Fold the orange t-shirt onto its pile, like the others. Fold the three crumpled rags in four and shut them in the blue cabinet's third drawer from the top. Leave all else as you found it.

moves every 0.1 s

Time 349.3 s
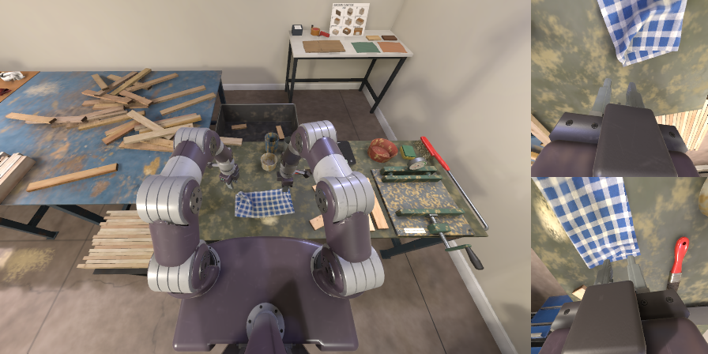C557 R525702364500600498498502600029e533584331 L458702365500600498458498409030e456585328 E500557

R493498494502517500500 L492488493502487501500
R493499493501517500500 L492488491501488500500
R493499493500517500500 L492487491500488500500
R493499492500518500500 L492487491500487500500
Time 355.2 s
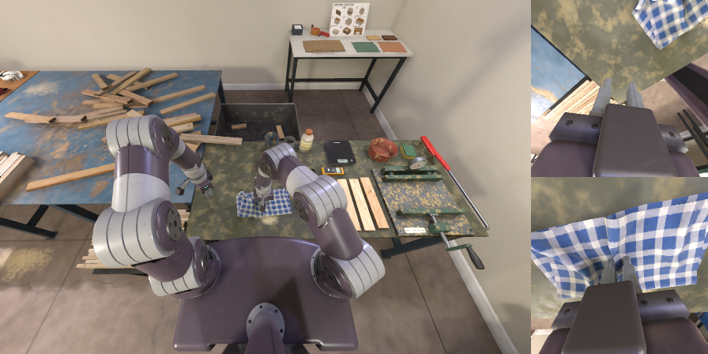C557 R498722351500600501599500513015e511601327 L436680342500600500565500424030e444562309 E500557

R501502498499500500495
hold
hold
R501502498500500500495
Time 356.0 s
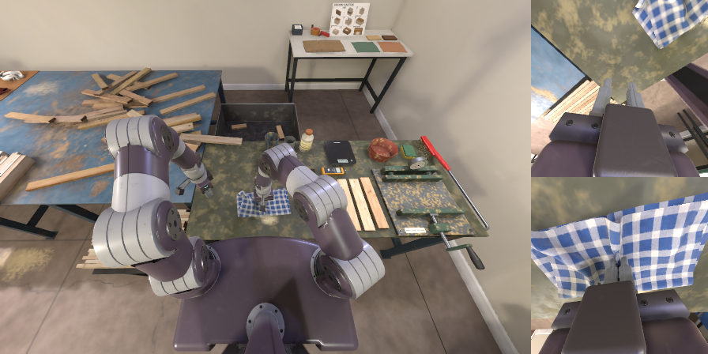C557 R498722351500600500599500514007e511601327 L436680342500600500565500424030e444562309 E500557

hold
hold
hold
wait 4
R502497498
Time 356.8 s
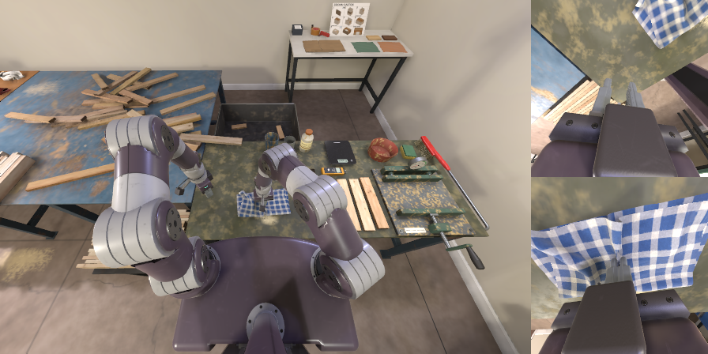C557 R498722351500600501599500513003e511601327 L436680342500600500565500424030e444562309 E500557

R502492498
R501485499
R501480499
R500477499
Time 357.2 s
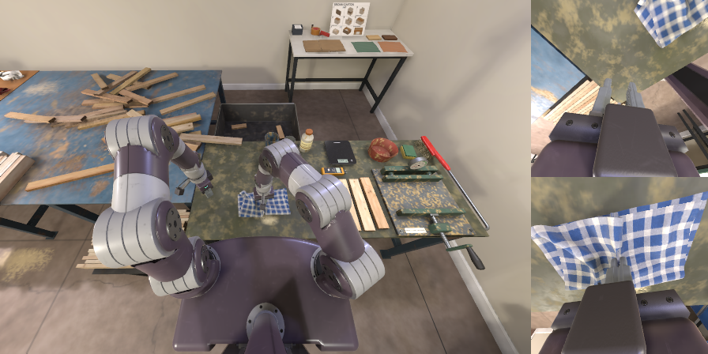C557 R498716350500600501599500513003e512596326 L436680342500600500565500424030e444562308 E500557

R500476500
R501476500
R501479499
R501483499
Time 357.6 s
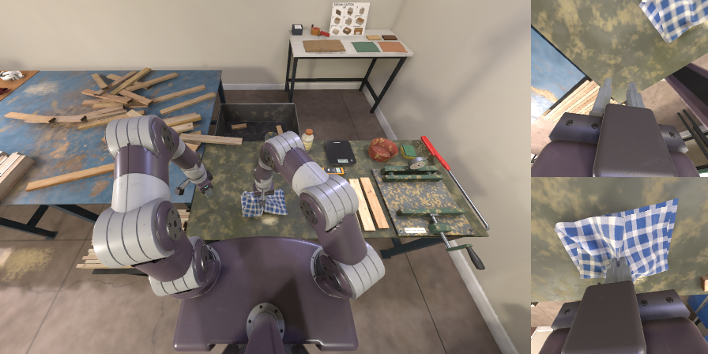C557 R498706350500600500599500513003e513587324 L436680342500600500565500424030e444562308 E500557

R501487499
hold
hold
hold
hold
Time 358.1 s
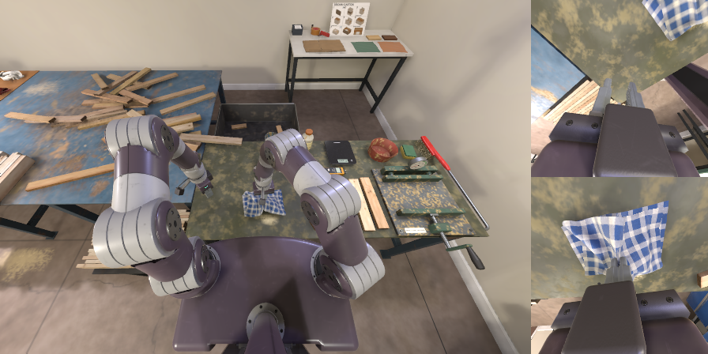C557 R498704350500600500599500513003e513584323 L436680342500600500565500424030e444562308 E500557

hold
hold
R501494499
R500489499
R500484498500501500500
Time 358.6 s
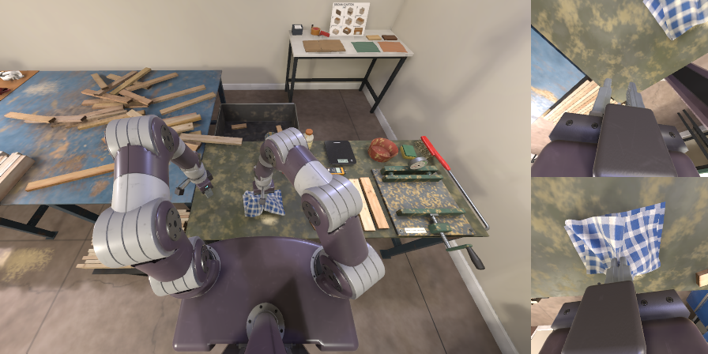C557 R498702350500600500599500513003e514583323 L436680342500600500565500424030e444562308 E500557

R501480498
R501477498
R501476498
R501476498500501500500
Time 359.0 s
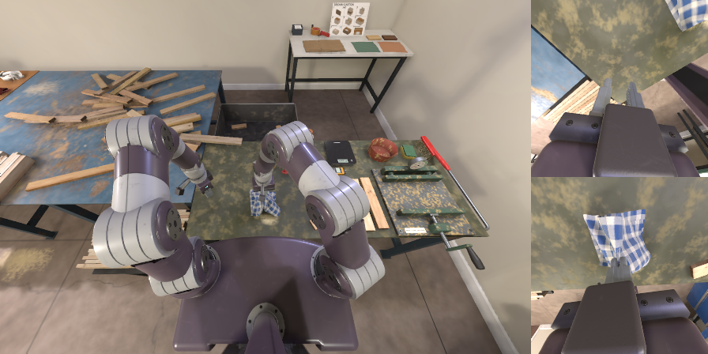C557 R498693350500600501599500513003e515575320 L436680342500600500565500424030e444562308 E500557

R501476498
R501476498499501500500
R501476498499501500500
R500477498
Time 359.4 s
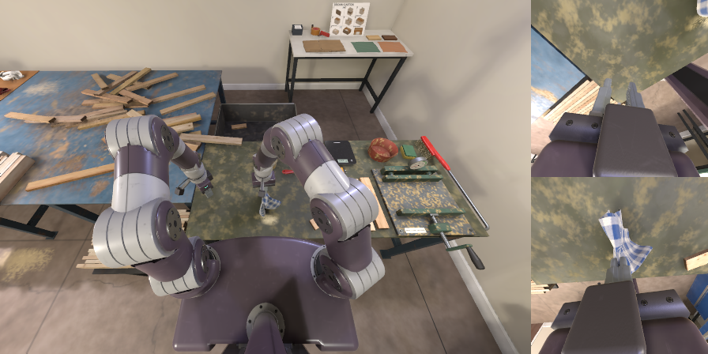C557 R498683349500600500599500511003e517568316 L436680342500600500565500424030e444562308 E500557

R500478498500501500500
R501482498
R501487499
R501493499
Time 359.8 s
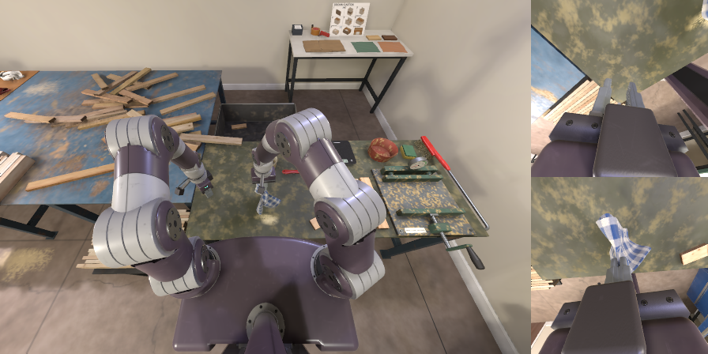C557 R498676349500600500599500510003e519562313 L436680342500600500565500424030e444562309 E500557

hold
hold
hold
hold
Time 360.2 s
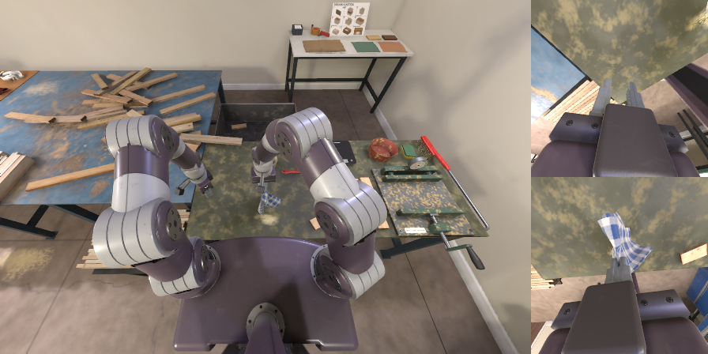C557 R498675349500600500599500510003e519562313 L436680342500600500565500424030e444562308 E500557

hold
hold
hold
hold
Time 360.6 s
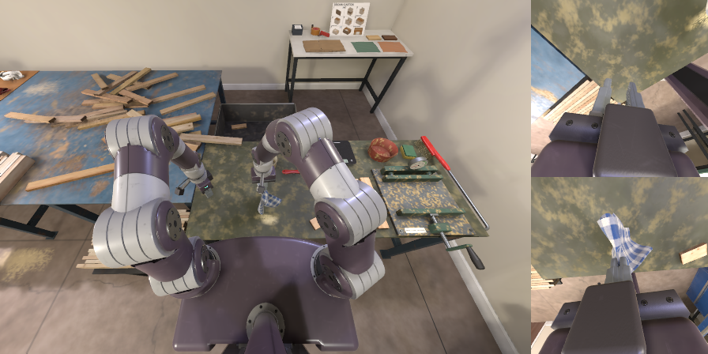C557 R498675349500600500599500510003e519562313 L436680342500600500565500424030e444562308 E500557

hold
hold
hold
hold
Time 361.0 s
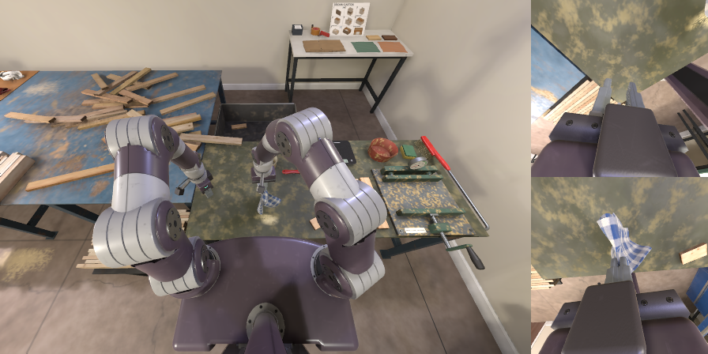C557 R498675349500600500599500510003e519562313 L436680342500600500565500424030e444562308 E500557

hold
hold
hold
hold
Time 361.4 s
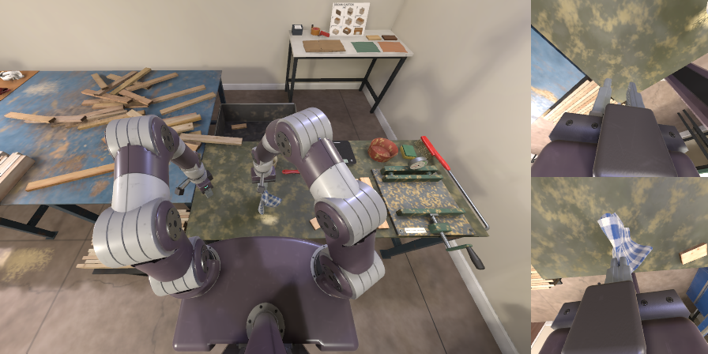C557 R498675349500600500599500510003e519562313 L436680342500600500565500424030e444562308 E500557

hold
hold
hold
hold
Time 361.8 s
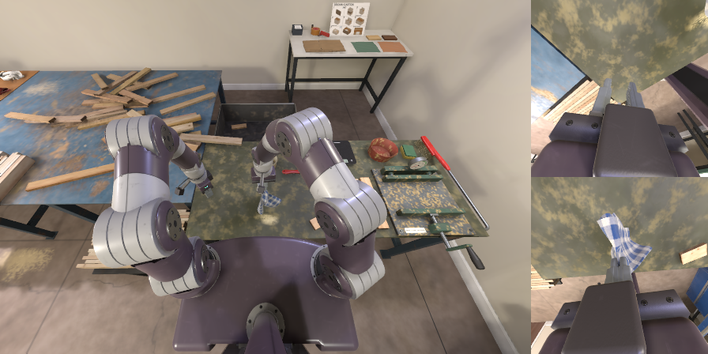C557 R498675349500600500599500510003e519562313 L436680342500600500565500424030e444562308 E500557

hold
hold
R503496497500501500500
R506492494500502500500
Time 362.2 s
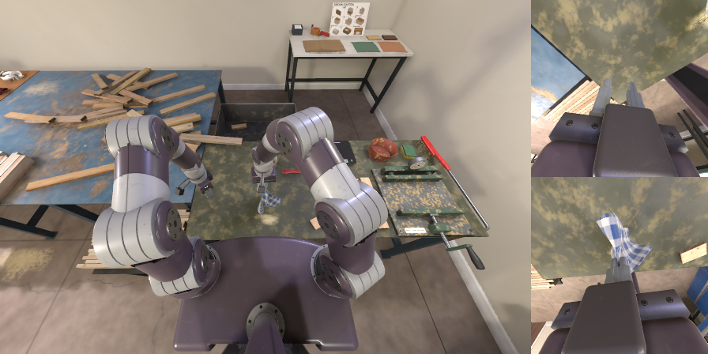C557 R499674348500600500600500509003e519562312 L436680342500600500565500424030e444562308 E500557

R510488492500503500500
R513485490500504500500
R514484489500505499500
R513484489500505499500e508484492 Le500500499
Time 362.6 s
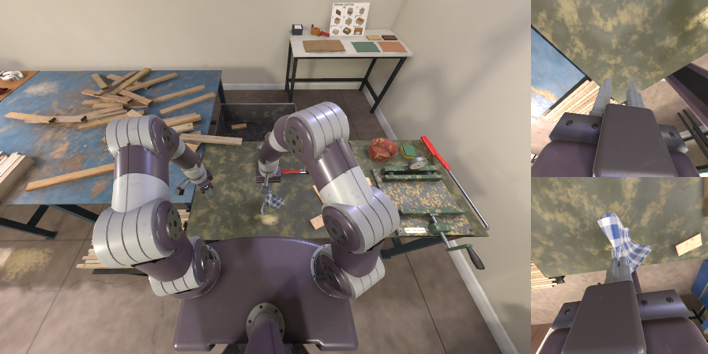C557 R503669345500600500600500504003e523556308 L436680342500600500565500424030e443562308 E500557

R511487490500504500500
R508490493500503500500
R505496496
hold
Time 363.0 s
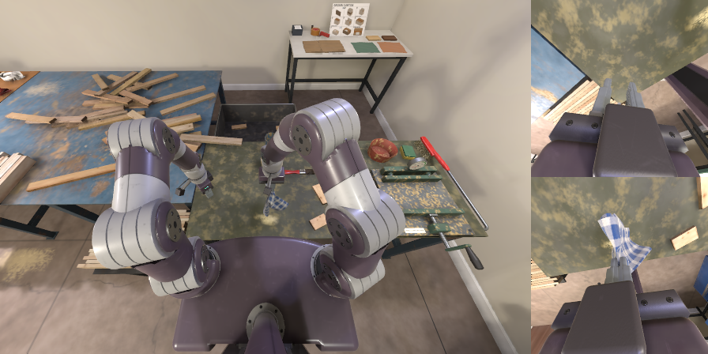C557 R506666342500600500600500500003e525553306 L436681342500600500565500424030e444563308 E500557

R501499499
hold
hold
hold
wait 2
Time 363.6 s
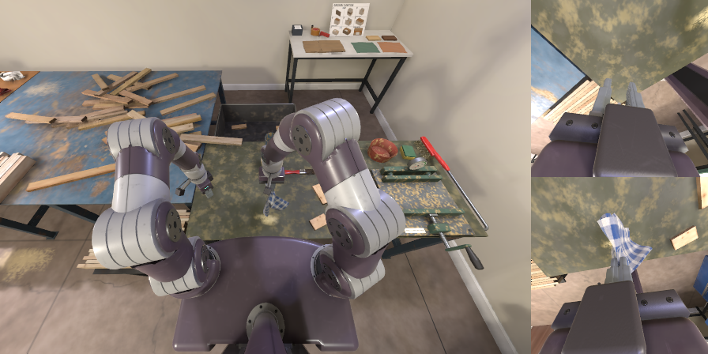C557 R506666342500600500600500500003e525553306 L436681342500600500565500424030e444563308 E500557

B498498497
B493493492
B487486484
B481480477
